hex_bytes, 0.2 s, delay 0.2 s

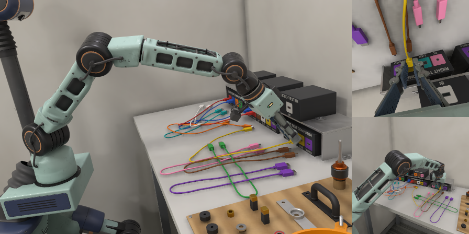R 284 395 877, 56 81 14, -24 0 97, 15. Base. Camera 444, -4 32 95, 99 14 0

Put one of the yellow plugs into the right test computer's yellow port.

7F57FD804800800800FFF800800800
